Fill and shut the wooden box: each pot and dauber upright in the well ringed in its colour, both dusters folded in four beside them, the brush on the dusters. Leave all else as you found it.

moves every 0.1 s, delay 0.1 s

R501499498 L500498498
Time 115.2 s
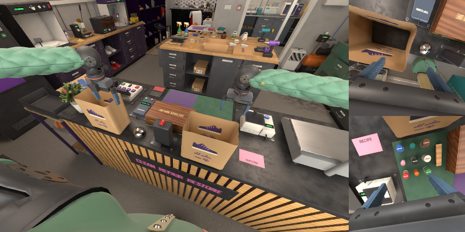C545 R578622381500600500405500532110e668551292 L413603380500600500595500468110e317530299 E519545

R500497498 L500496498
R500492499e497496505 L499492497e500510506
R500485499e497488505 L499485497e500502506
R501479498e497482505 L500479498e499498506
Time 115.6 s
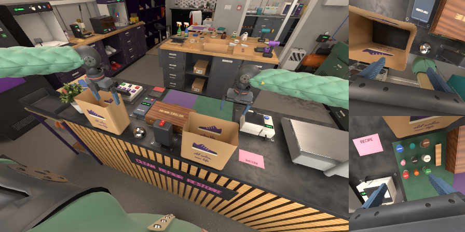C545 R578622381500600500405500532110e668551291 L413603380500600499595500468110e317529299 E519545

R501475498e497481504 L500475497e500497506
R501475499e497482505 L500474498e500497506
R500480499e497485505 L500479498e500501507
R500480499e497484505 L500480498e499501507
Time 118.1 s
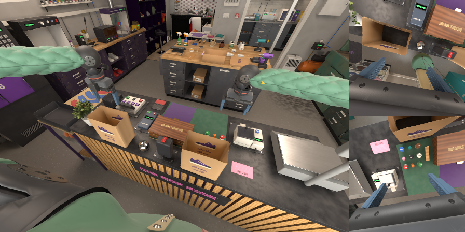C544 R578621382500600500405500532110e665551296 L412602381500600500595500468110e315530303 E519545

B524535500
B528540500
B531543500
B532544500
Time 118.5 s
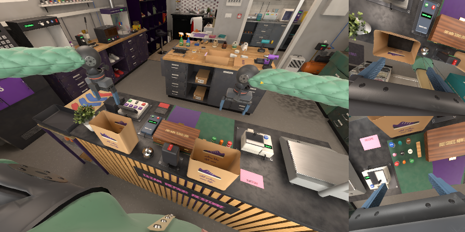C545 R578622381500600500405500532110e665551295 L413603381500600499595500468110e315530302 E519545

B531543500
B530543500
B527538500
B523532500
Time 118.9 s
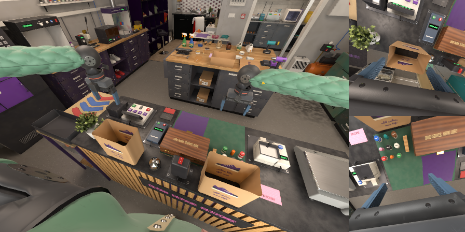C545 R579621380500600500405500532110e667551292 L413603380500600500595500468110e316529300 E519545

B518526500
B512518500
B506508500
hold
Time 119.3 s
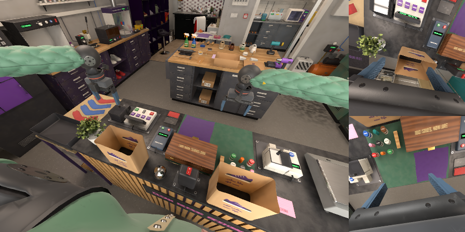C545 R579621379500600499405500532110e670551288 L414603379500600499595499468110e319528296 E519545

hold
hold
hold
hold
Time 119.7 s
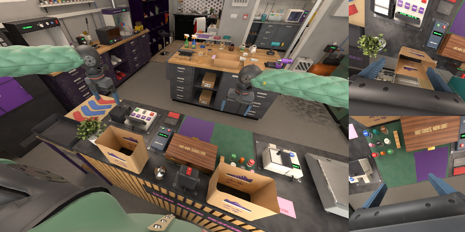C545 R578621380500600500405500532110e667551292 L413602380500600500595500468110e317529300 E519545

hold
hold
hold
hold
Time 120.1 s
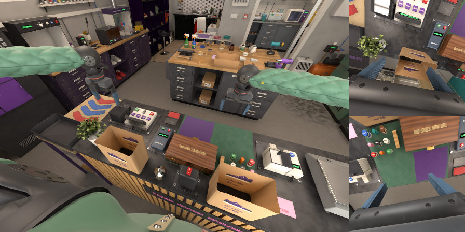C545 R578621380500600500405500532110e668551291 L413603380500600499595499468110e318529298 E519545

R504499496500505500500 L506499496
R505500497499509500496 L510502497499500500500
R505501497499511499500 L512505498
R505501497499512499500 L512505500e505597520
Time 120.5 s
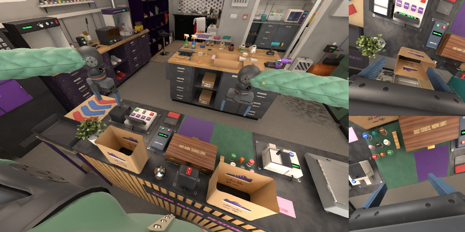C545 R579622380500600499409501541106e668551292 L416604381500600499595499468110e317542303 E519545

R505501497498512499497 L512505499500500501497e511595521
R507501495498514499500 L516505497499500501500e518589524
R509501493499516499500 L521504496
R510502493499517499500 L524504497e522553526
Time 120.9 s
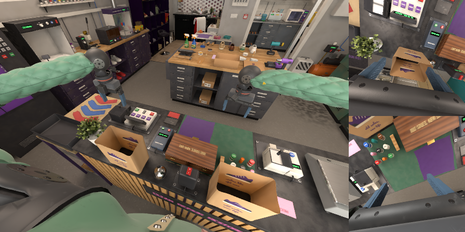C545 R582623378502600496419504559103e670552289 L423607380500600497595499468107e322573310 E519545

R510502494498517500495 L523504498499500501497e521534526
R509502494498518500500 L523505498e520525525
R507502495498518499500 L522506499499500500500e519520523
R506502495498517499500 L520506499499500500500e518516522
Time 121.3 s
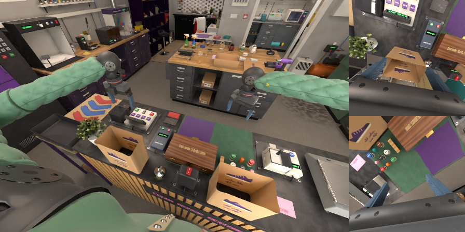C545 R585624377501600493437506578098e670552287 L433609380499600496595500468104e328582319 E519545

R506502494498517499495 L520506499499500500500e519513523
R507503494498517499500 L521505498499500500500e519511523
R508503494498518499497 L522505498499500500496e518511522
R508502494498518499500 L523505498e518507522
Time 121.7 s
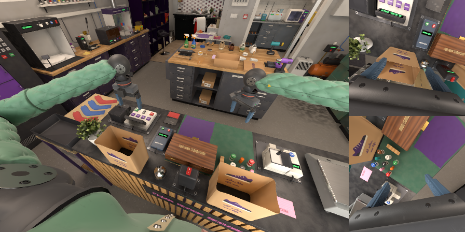C545 R588626375500599490460510591090e671553285 L442613380498600494595500468104e334585327 E519545

R508503494499518499500 L522505498499500500495e519507522
R507503495499518499500 L522505499499500501500e521512522
R506503495498517499495 L522505499e521511521
R506502495498517499500 L522505499499500500500e518506520
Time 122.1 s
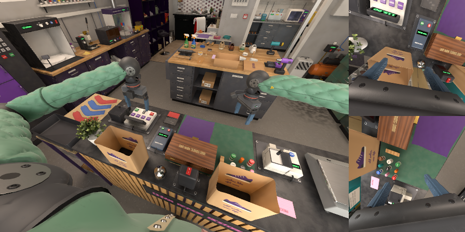C545 R591628373499599487487512598085e672554283 L451616381497600493595500468099e340587334 E519545

R506503495498517499500 L521506499499500500497e520504521
R506503495498517499500 L522505498499500500500e520507520
R506503494498517499495 L522505498499500500500e520507519
R506503494499518499500 L522505499e522508519
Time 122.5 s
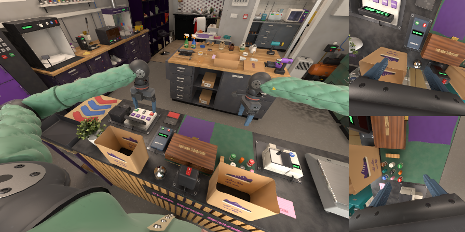C545 R593630372497599484513516598080e673555281 L461619380497600491595500468096e347587342 E519545

R505503495499518499500 L522505499499500500500e522507519
R505504495498517498500 L522505498e522507518
R506504495497516497496 L522505499499500500496e522505518
R506504495497516496500 L522506499e523505518
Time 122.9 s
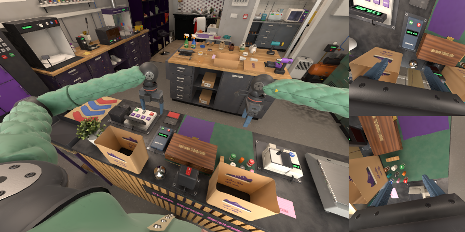C545 R595632370495598483540518590076e674555280 L470622381497599489595500468096e354589348 E519545

R505504494497517496500 L522506499499500501500e522504518
R505504494497517496500 L522505498e523506517
R506504494497517496495 L522504498e524507516
R505505494497517496500 L522505498499500500500e522503516
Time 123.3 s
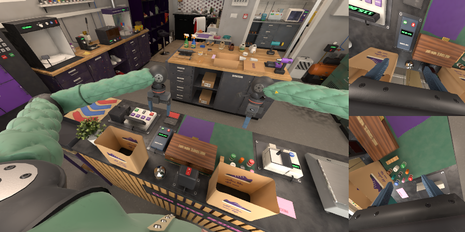C545 R598634368496598479562519576071e674556279 L479625381496599488595500468092e362591354 E519545

R505505494497517496500 L522505499499500500496e522497517
R504505495498517497500 L521505499499500500500e524499516
R504505495498517497496 L521505499499500500495
R505505494497517496500 L522506499499500500500
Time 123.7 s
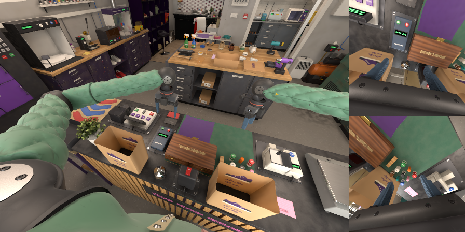C545 R599637366495597476581518556067e675557278 L489628381495599486595500468087e370590360 E519545

R505505495497516496500 L521506499
R504506495497516496500 L521506499499500500500
R503506494497517496495 L521505498
R503505494497517496500e497502505 L521505498499500501500e524501513
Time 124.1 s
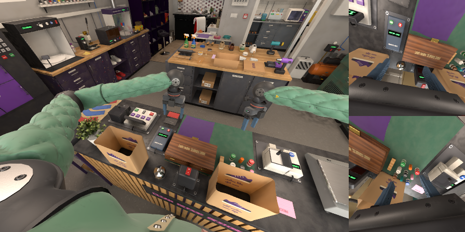C545 R601640364495596473593514533062e675558277 L498631381495599484595500468087e379594364 E519545

R503505495497517496500 L521505499499500501496e523492515
R502505495497517496500 L521505500499500500500e524496513
R502507495498517496496 L521506499499500500496e525504510
R502506495498516496500 L521505499e525507509
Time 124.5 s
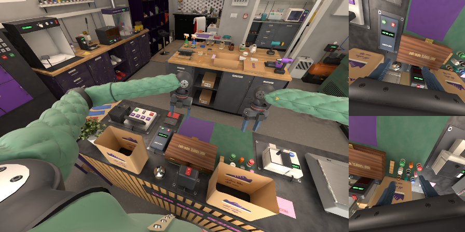C545 R602643362493595470599509506058e675558277 L507634381494598482595500468081e388592369 E519545

R502506495497517496500 L522505499499500500500
R502507495497517496500 L521506499
R502506495497516497497 L519505499499500500500
R501504496498513497500 L515504499
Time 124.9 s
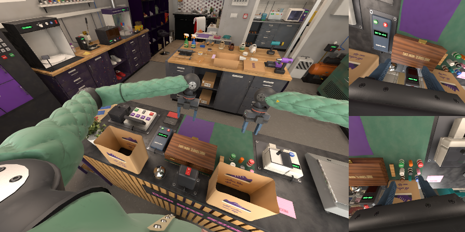C545 R604647361490594468598503480055e675559275 L517637381493598481595500468081e397595372 E519545

R500503497499509498500 L510502499
R499500498499504499500 L504500499
L500499499
R498498499
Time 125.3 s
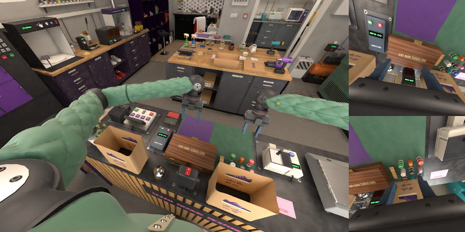C545 R604648360489594467595500469055e675560275 L521638381493598481595500468081e400596373 E519545

hold
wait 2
R498498499 L498498499
R498497498
L498498499
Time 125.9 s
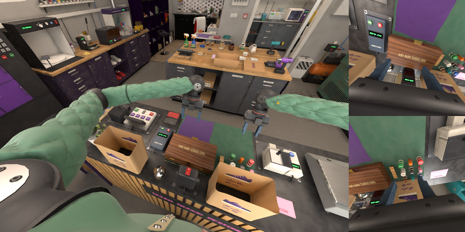C545 R604648360489594467595500469055e675560275 L521638381493598481595500468081e400596373 E519545

L498498499
hold
hold
Le505493504
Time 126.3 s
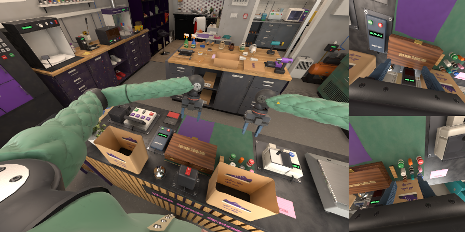C545 R604648360489594467595500469055e676560275 L521638381494598481595500468081e400596373 E519545

Le504482507
L499498499e503474509
Le504473509
Le504471509
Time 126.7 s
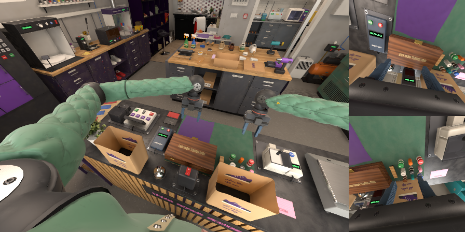C545 R604648360489594467595500469055e676560275 L521638381493598481595500468081e399585376 E519545

Le506470509
Le506471508
Le506473507
Le508472507
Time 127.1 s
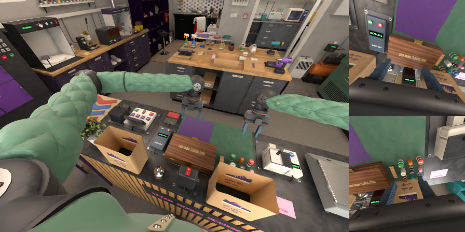C545 R604648360489594467595500469055e675560275 L521638381493598481595500468081e399572378 E519545

Le508473506
Le511472506
Le510473505
Le512474505
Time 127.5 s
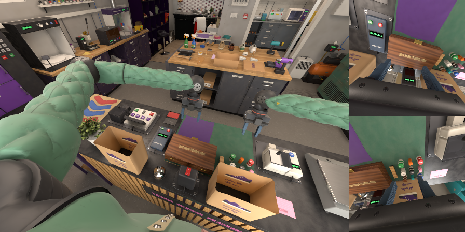C545 R604649360489594467595500469055e675560275 L521639381493598481595500468081e400559380 E519545

Le513473505
Le514473504
R499497500 Le514472503
Re496501508 Le515474503
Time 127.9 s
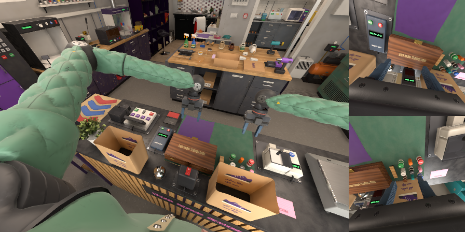C545 R604647360489594467595500469055e676559275 L521637381494598481595500468081e404544381 E519545

hold
Le509494502
hold
hold
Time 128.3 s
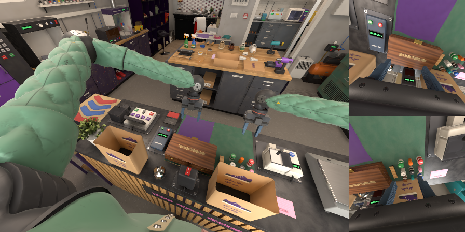C545 R604647360489594467595500469055e675559275 L521637381493598481595500468081e406538382 E519545

hold
hold
L506505505497501501496
L513511511494501502493
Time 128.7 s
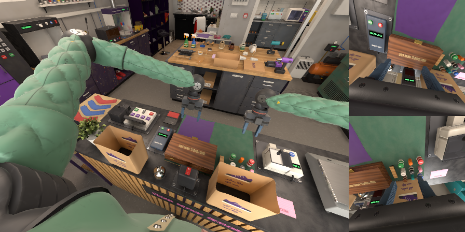C545 R604647360489594467595500469055e676559275 L522638382493597479595500468078e408539382 E519545

L518518514492500503500
L520522515490500504496
L519523513489501504500
L517523511489501504496
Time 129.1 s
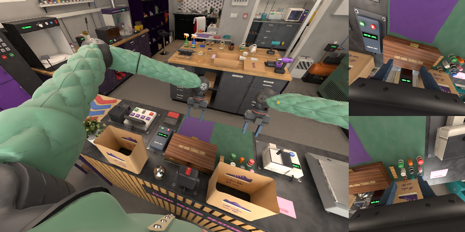C545 R604647360489594467595500469055e675559275 L530648389487593464594500467070e421549385 E519545

L513522507490501503500e539527504
L510523504490501503497
L508523502490501503500
L506525500490501504496
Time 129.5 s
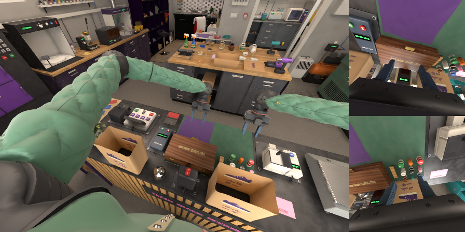C545 R603648359489594467595500469055e675559275 L536660391482585450594500465063e433561386 E519545

L503523500490501504500
L501525498491500503500
L498526496495500502500e523526497
L496526493e517521497
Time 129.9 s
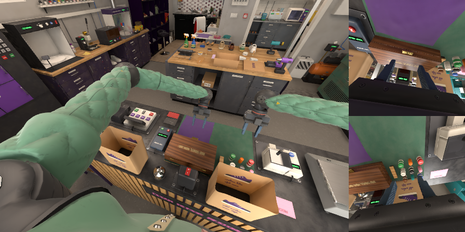C545 R603648360489594467595500469055e675559275 L537671391477576440594500465059e441571385 E519545

L494526487e512520497
L493526484
L493521485
L494514488
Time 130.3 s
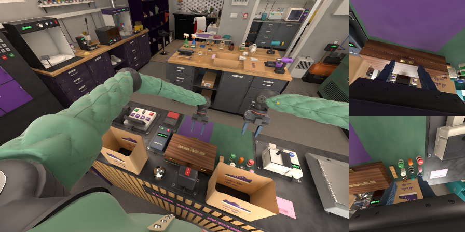C545 R603648359489594467595500469055e675559275 L535682385477577440594500465059e441577384 E519545

L497506494
hold
L499499500
hold
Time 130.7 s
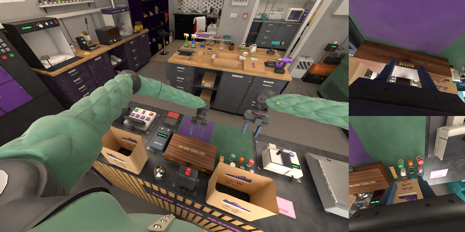C545 R603648360489594467595500469055e675559275 L534684384477577440594500465059e440578384 E519545

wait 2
L498501497500500500497
L497504495
L497507493
L497508492499500499496
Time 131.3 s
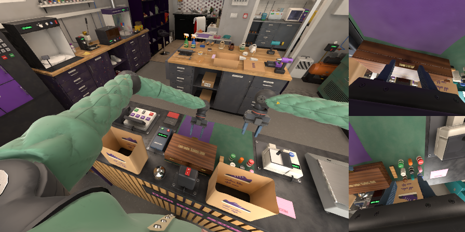C545 R603648360489594467595500469055e675559275 L534685383477577440594500465056e440580384 E519545

L497507493
L497504495500500500500
L498501497
hold
